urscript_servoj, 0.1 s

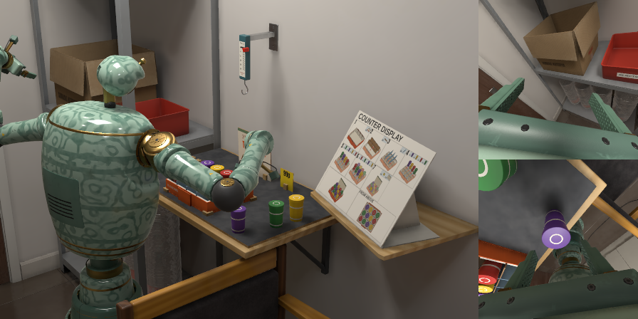R joints 126 108 -108 132 -117 128 -137, 248 -391 123, -17 29 -94, -85 -52 0, 73. L joints 143 119 -52 115 131 -132 20, 184 631 423, 82 41 -41, 16 -83 -53, 110. Torso joints 303. Base. Camera -1296 -1655 1033, 72 59 -36, 63 -78 -1
servoj([2.2025, 1.8796, -1.8936, 2.3087, -2.0375, 2.2423, -2.3958]) # right
rq_move(87) # right
servoj([2.5015, 2.0773, -0.9025, 2.0111, 2.2881, -2.3036, 0.3446]) # left
rq_move(0) # left
set_torso([0.303])
set_base([0.000, 0.000, 0.0000])

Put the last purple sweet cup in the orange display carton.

servoj([2.1836, 1.8905, -1.9719, 2.3030, -2.0457, 2.1411, -2.3714]) # right
set_base([0.000, 0.000, 0.0003])
